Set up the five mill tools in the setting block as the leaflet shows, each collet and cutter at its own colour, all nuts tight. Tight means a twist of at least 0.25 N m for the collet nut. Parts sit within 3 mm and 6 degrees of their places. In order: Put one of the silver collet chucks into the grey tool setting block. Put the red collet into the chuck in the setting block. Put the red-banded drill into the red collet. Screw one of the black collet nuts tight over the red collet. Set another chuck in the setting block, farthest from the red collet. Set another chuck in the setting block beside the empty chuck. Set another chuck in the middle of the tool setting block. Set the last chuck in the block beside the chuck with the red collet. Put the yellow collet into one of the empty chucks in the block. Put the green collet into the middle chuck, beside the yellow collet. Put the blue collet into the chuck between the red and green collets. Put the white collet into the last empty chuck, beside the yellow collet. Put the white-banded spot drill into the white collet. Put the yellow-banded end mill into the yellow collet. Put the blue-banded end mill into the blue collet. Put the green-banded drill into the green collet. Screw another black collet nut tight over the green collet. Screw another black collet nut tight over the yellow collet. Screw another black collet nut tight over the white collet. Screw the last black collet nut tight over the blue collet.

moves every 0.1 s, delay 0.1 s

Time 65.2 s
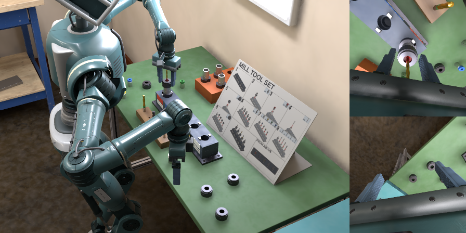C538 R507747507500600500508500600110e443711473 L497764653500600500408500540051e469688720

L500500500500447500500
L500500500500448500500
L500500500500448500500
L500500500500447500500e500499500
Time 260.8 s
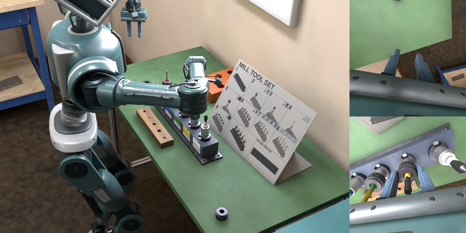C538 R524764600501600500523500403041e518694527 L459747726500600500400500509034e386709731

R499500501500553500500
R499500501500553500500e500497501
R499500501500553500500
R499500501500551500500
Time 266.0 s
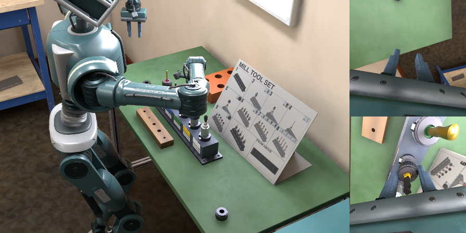C538 R524765600500600501554499584042e518695527 L459747726500600500400500509034e386709731

R499500500500555501500
R499500500500552501500e500497501
R499500501500545501500
R499500501500536501500
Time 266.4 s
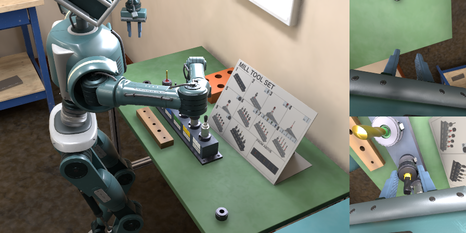C538 R524765600501600501598499519042e518694527 L459747726500600500400500509034e386709731

R499500500500528501500
R499500500500521501500
R499500500500518501500
R499500501500518501500
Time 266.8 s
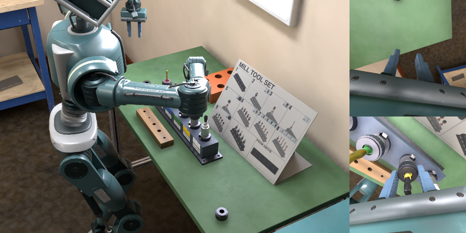C538 R524765600501600500597499475042e518694527 L459747726500600500400500509034e386709731

R499500501500519501500
R499500501500519501500
R499500501500518501500
R499500501501518501500
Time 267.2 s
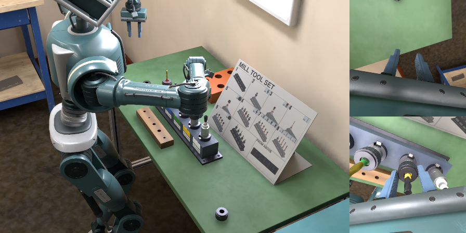C538 R524765600501600500586499449042e518694527 L459747726500600500400500509034e386709731

R499500501501518500500
R499500501501518500500
R499500501500518501500
R499500501500518501500e500496500
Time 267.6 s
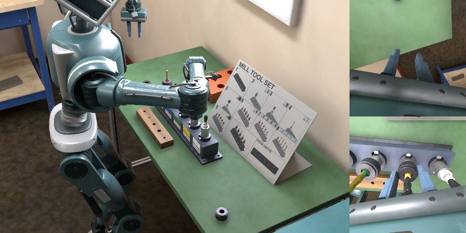C538 R524765600501600500568500427042e518694527 L459747726500600500400500509034e386709731

R499500501501518500500
R499500501501518500500
R499500501501518500500
R499500501501518501500
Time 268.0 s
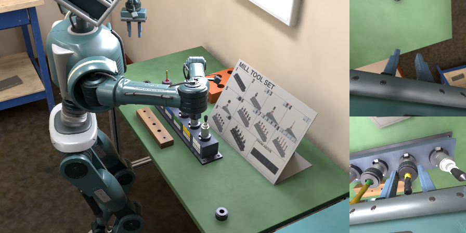C538 R524765600501600500546500411042e518693527 L459747726500600500400500509034e386709731

R499500501501518501500
R499500501500519500500
R499500501501519500500
R499500501501518500500
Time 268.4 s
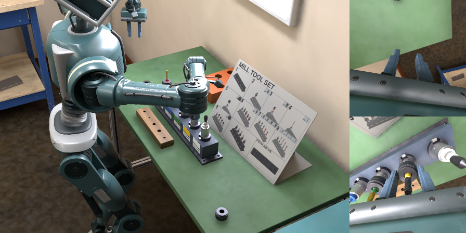C538 R524765600501600500519500402042e518694527 L459747726500600500400500509034e386709731

R499500501501518501500
R499500501501519501500
R499500501501520500500
R500500501500519500500
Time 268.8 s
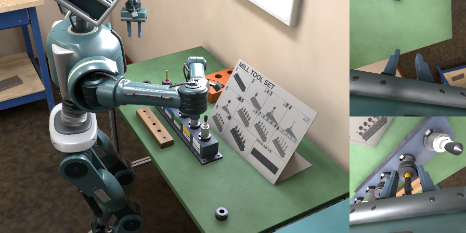C538 R523765600500600500493500400042e518694527 L459747726500600500400500509034e386709731

R501500500500514500500
R501500501500509500500
R500500500500506500500
R500500500500506500500
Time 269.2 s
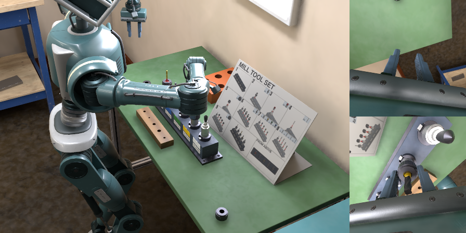C538 R523765600500600500472500404041e518694527 L459747726500600500400500509034e386709731

R500500500500507500500
R500500500500507500500e500496501
R500500500500498500500
hold
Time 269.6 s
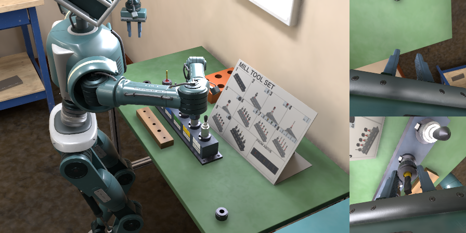C538 R523765600500600500465500406041e518694527 L459747726500600500400500509034e386709731

hold
hold
hold
R500500500500500500514
hold
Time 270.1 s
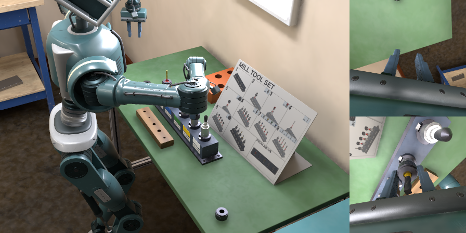C538 R523765600500600500468500405040e518693527 L459747726500600500400500509034e386709731

hold
hold
R500496500
R500490500
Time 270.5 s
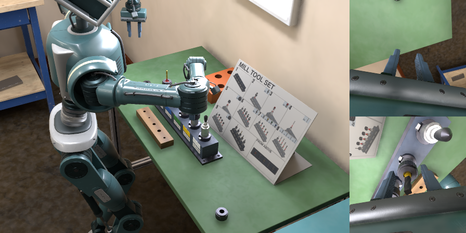C538 R523765600500600500468500405054e518693527 L459747726500600500400500509034e386709731

R500483500
R500477500
R500472500
R500471500
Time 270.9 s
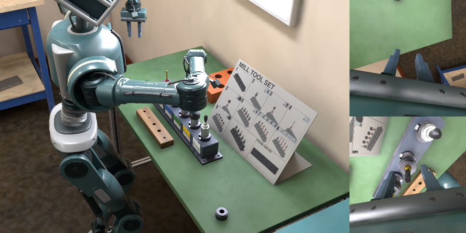C538 R523756600500600500468500405054e517690526 L459747726500600500400500509034e386709731

R501470497500496500504
R502470491500490500500
R503475482500485500500
R506486471499482500500
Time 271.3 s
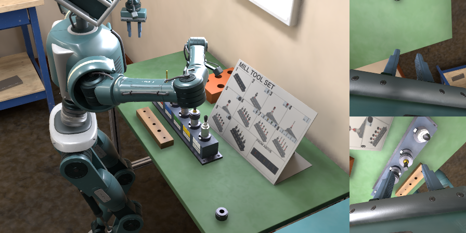C538 R524743597501600500478501402058e516685524 L459747726500600500400500509034e386709731

R508497464499482501500
R508505462500482501500
R507510462500482500500
R507513462500482500500
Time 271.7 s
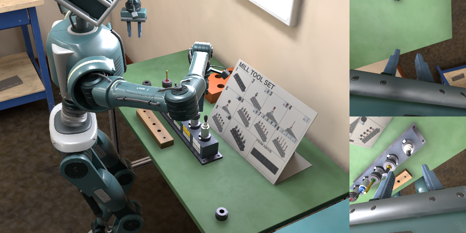C538 R527743582500600500505500400058e510686511 L459747726500600500400500509034e386709731

R508515463500482500500
R508516464500482500500
R508516464499482500500
R507515464499482500500
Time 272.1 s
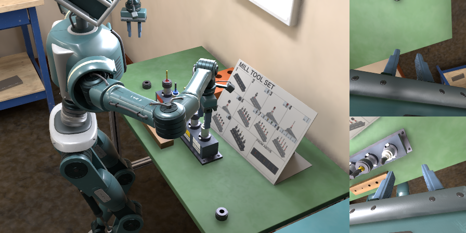C538 R530749566500600500532500405058e502692498 L459747726500600500400500509034e386709731

R507516464500482500500
R508516464500483500500
R508516464500482500500
R507516465500482500500
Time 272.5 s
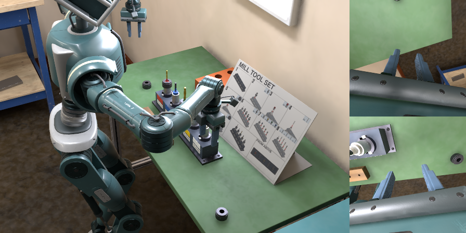C538 R534756550500600500556500417058e493696489 L459747726500600500400500509034e386709731

R507516464500482500500
R508516464500482500500
R507516464500482499500
R507516464500482499500
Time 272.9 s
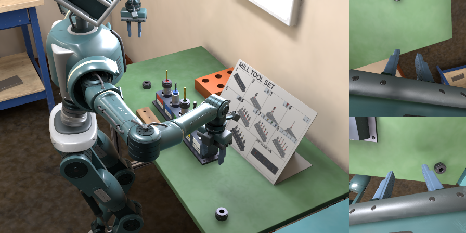C538 R537763534500600500576500435058e484699483 L459747726500600500400500509034e386709731

R507516465500482500500
R508517465499482500500
R507518465499482500500
R507519466500482500500
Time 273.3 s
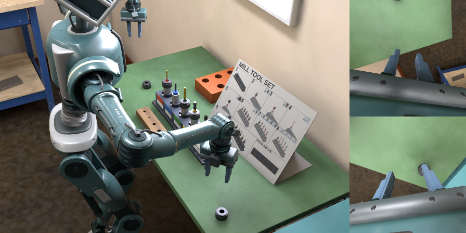C538 R540770519500600500591500458058e478701480 L459747726500600500400500509034e386709731

R506520467500482500500
R506521469500483500500
R505520476500485499500
R503517486500489499500
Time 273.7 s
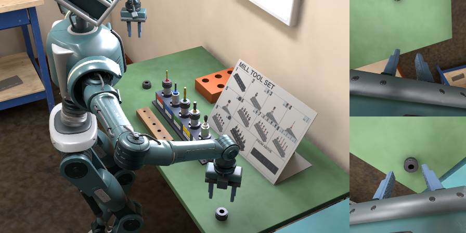C538 R543779505500600500599500483058e476702479 L459747726500600500400500509034e386709731

R502512493500493500500e504499501
hold
hold
R499500500
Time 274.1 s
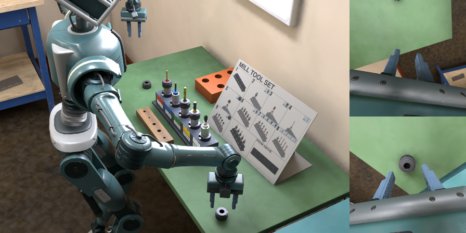C538 R544784502500600500600500492058e477702479 L459747726500600500400500509034e386709731

hold
hold
R500509501
R499518502
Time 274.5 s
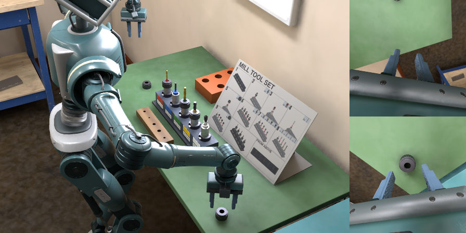C538 R543784502500600500600500492058e477702479 L459747726500600500400500509034e386709731

R500522502
R500520501
R500513500
R500506500
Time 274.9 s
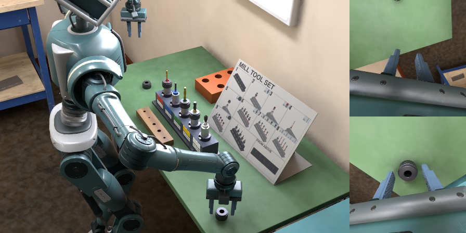C538 R543793503500600500600500492058e480704481 L459747726500600500400500509034e386709731

R500502500
hold
R500500500499500500472
R500500500
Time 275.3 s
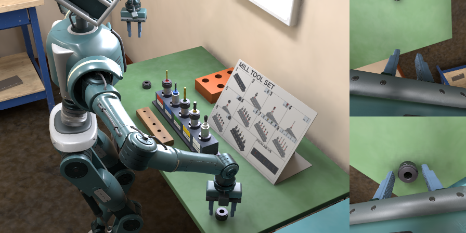C538 R543794503500600500600500492058e480705481 L459747726500600500400500509034e386709731

R500500500500500500500
hold
hold
hold
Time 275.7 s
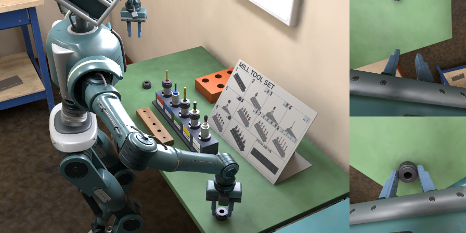C538 R543794503500600500600500492041e480705481 L459747726500600500400500509034e386709731

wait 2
R500497500
R500492500500499500500
R500482502500493500500
R500472503500487500500
R500467506500484500500
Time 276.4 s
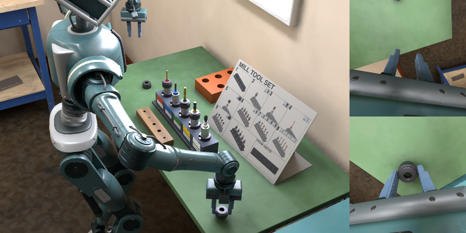C538 R543790503500600500600500496041e479704480 L459747726500600500400500509034e386709731

R499466511500482500500
R498467515500482500500
R498469518501482500500
R497473521500482500500
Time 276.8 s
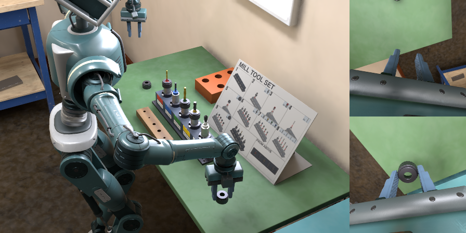C538 R543775507501600500598500522041e476702479 L459747726500600500400500509034e386709731

R497475524500482501500
R497477527500482501500
R496480530500482500500
R495482531500482500500e511493506 Le499500500
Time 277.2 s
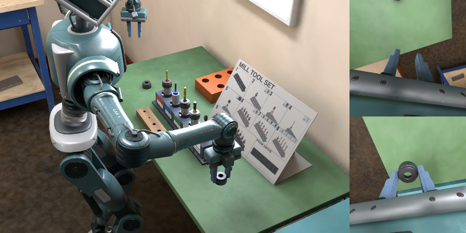C538 R541764517500600500588500548041e478700480 L459747726500600500400500509034e386709731

R496484531500483500500e512492507
R496486532501482500500
R495488534501482501500
R496488534500482501500
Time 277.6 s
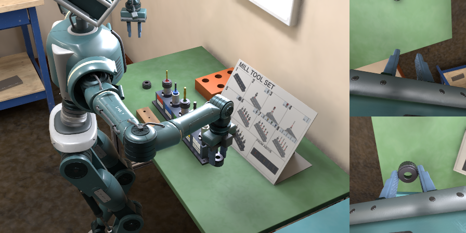C538 R539757531501600500571499570041e483698482 L459747726500600500400500509034e386710731

R496488534500482500500
R495488533500482500500
R495488533500482500500
R496488534500482500500
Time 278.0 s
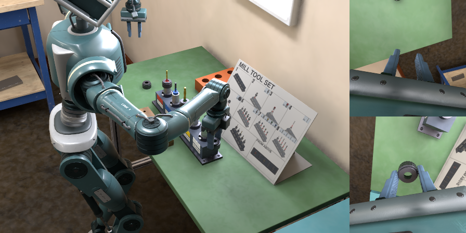C538 R537752546500600500550500587041e491696488 L459747726500600500400500509034e386710731

R496488534501482500500e518489517
R496489533501482500500e517490517
R495490533500483500500
R495491534500483500500
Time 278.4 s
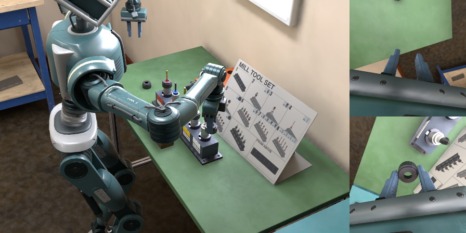C538 R536747560500600500524500597041e499692495 L459747726500600500400500509034e386709731

R496491534500482500500
R496494534500482500500
R496498532500484500500
R497503523501487500500
